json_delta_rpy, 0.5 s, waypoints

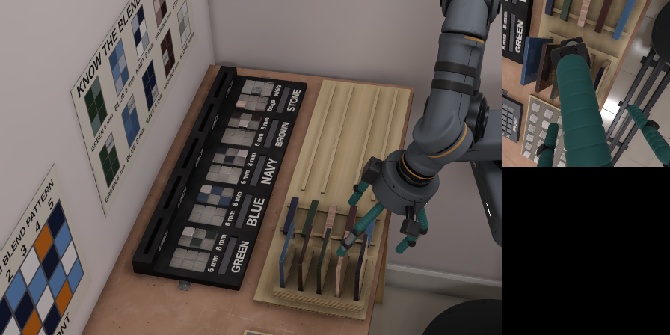R 406 167 149, 38 -11 -92, -68 -71 -19, 128. Base. Camera 562 1156 1309, 3 -71 -70, -100 2 -6

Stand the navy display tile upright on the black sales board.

{"arm": {"position": {"x": -22.9, "y": 18.0, "z": -38.2}, "rotation": {"roll": 0.3, "pitch": 0.9, "yaw": -0.2}}, "base": {"forward": 0.0, "left": 0.1, "turn_left": 0.0}}
